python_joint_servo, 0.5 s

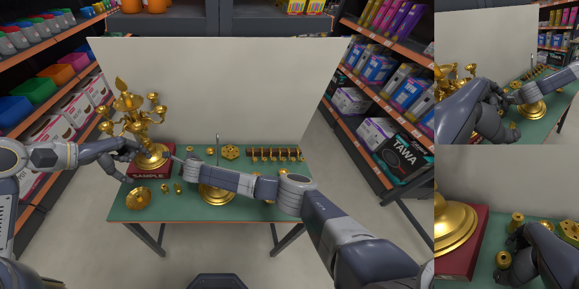R joints -6 55 -82 59 13 -54 109, 570 151 32, 12 45 -88, 96 -26 0, 34, tips 15 13 124, 15 81 125, 6 43 74, -10 40 66, -21 39 60. L joints 82 49 -56 118 93 -87 7, 386 211 291, -6 -53 -85, -90 40 -18, 42, tips 15 -8 125, 15 -86 126, 6 -43 74, -10 -40 66, -22 -39 59. Torso joints 591. Base. Head 0 47. Camera 113 2 672, 68 0 -73, 0 -100 0
right.servo_j([-0.106, 0.953, -1.423, 1.031, 0.231, -0.936, 1.900])
right.gripper.move(0.034)
right.move_thumb(0.015, 0.013, 0.124)
right.move_index(0.015, 0.081, 0.125)
right.move_middle(0.006, 0.043, 0.074)
right.move_ring(-0.010, 0.040, 0.066)
right.move_little(-0.021, 0.039, 0.060)
left.servo_j([1.434, 0.861, -0.976, 2.058, 1.627, -1.513, 0.124])
left.gripper.move(0.042)
left.move_thumb(0.015, -0.008, 0.125)
left.move_index(0.015, -0.086, 0.126)
left.move_middle(0.006, -0.043, 0.074)
left.move_ring(-0.010, -0.040, 0.066)
left.move_little(-0.022, -0.039, 0.059)
torso.move(0.591)
base.move(0.000, 0.000, 0.000)
head.move(-0.001, 0.819)

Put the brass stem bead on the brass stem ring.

right.servo_j([-0.124, 0.930, -1.421, 0.981, 0.208, -0.894, 1.913])
right.gripper.move(0.024)
right.move_thumb(0.015, 0.019, 0.124)
right.move_index(0.015, 0.071, 0.125)
right.move_ring(-0.010, 0.040, 0.065)
right.move_little(-0.021, 0.039, 0.059)
left.move_index(0.014, -0.087, 0.125)
left.move_ring(-0.010, -0.040, 0.065)
